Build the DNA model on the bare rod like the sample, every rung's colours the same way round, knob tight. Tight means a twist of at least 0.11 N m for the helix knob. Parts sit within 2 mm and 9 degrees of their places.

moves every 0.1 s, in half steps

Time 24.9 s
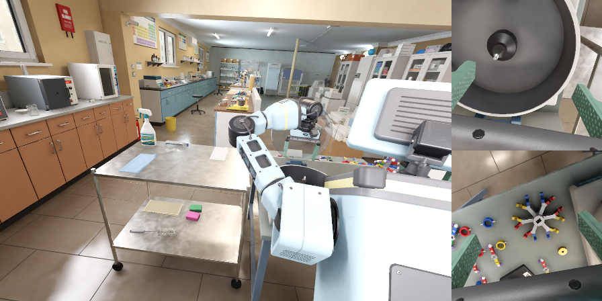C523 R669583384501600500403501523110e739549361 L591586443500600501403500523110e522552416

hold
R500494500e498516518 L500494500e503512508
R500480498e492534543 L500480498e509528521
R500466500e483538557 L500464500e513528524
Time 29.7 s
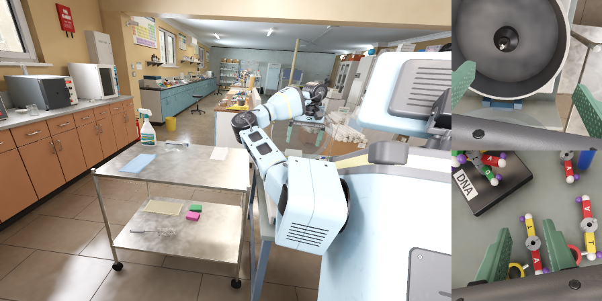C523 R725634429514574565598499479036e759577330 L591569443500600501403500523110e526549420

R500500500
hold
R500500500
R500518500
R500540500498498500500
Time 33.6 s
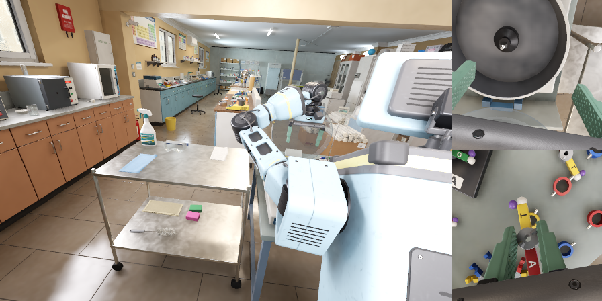C523 R716620423517597519576500435023e754569350 L591569443500600501403500523110e526549420

B498488500
B497484500
B497480500
B497477500
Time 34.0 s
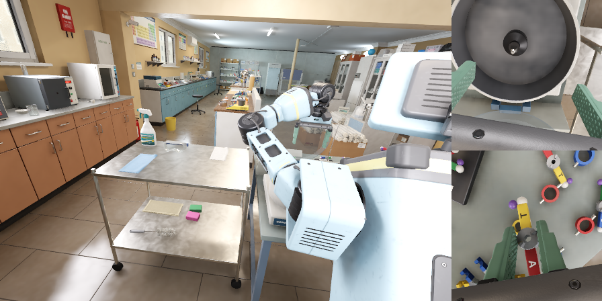C523 R723620420517597520576500435023e760569348 L598569440500600501403500523110e532549418

B496474500
B496471500
B495468499
B495465499
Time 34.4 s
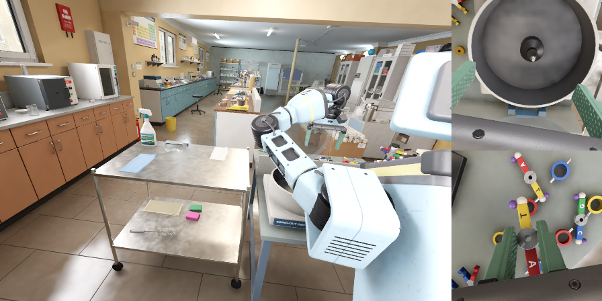C523 R733620416517597520576500435023e771569343 L608569436500600501403500523110e544549413

B495464500
B494463500
B494462500
B494462500
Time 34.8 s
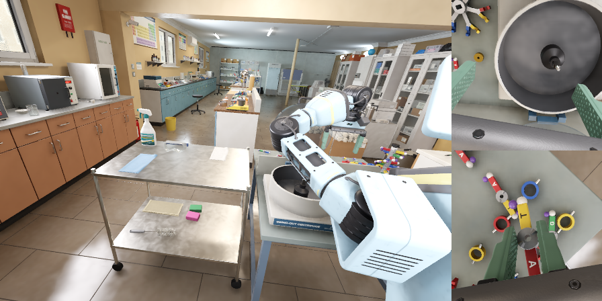C523 R750620409517597520576500435023e786569337 L626569429500600501403500523110e559549407

B494461500
B495462499
B495463499
B495464500
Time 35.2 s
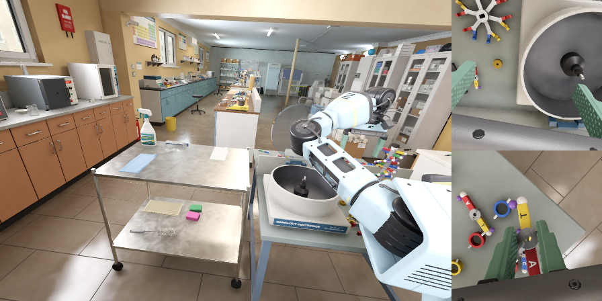C523 R764620403517597520576500434023e802569330 L639569423500600501403500524110e574549401

B495466500
B495469500
B495472500
B496475500
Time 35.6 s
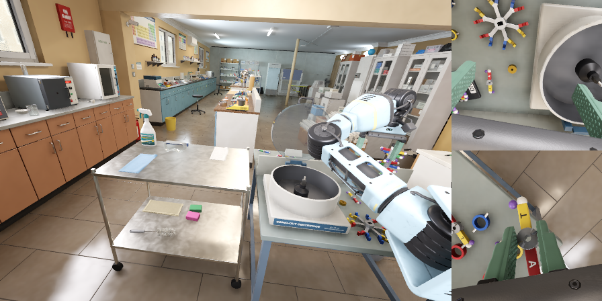C523 R777620398517597520576500434023e814569325 L652569418500600501403500524110e587549396

B497479500
B498482500
B498486500
B498490500
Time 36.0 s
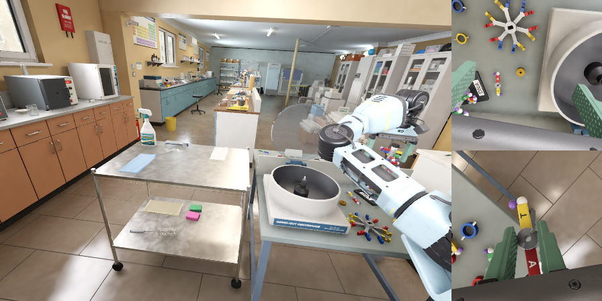C523 R784620395517597520576500434023e822569322 L660569415500600501403500524110e595549393

B499495500
hold
hold
hold
